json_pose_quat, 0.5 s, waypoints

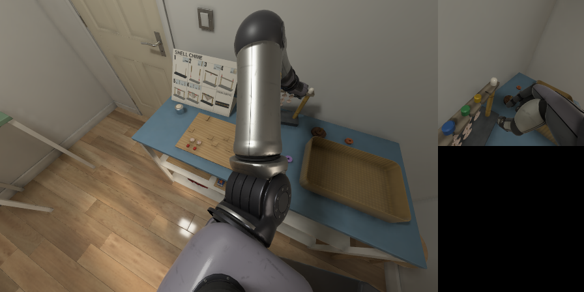R 125 -719 1047, 15 -52 -84, -95 -31 2, 12, tips 13 22 104, 13 57 106, 5 36 62, -9 34 56. Base. Head -55 58. Camera 89 -60 1490, 30 -43 -85, -82 -57 0
{"arm": {"position": [0.125, -0.719, 1.047], "rotation": [0.173, 0.778, -0.562, 0.220], "gripper": 0.012, "thumb": [0.013, 0.022, 0.104], "index": [0.013, 0.057, 0.106], "middle": [0.005, 0.036, 0.062], "ring": [-0.009, 0.034, 0.056]}, "base": [0.000, 0.000, 0.000], "head": [-0.961, 1.011]}

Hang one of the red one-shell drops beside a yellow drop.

{"arm": {"position": [0.298, -0.644, 1.036], "rotation": [0.222, 0.713, -0.597, 0.294], "gripper": 0.011, "thumb": [0.013, 0.023, 0.104], "index": [0.012, 0.057, 0.106], "ring": [-0.008, 0.034, 0.056]}}
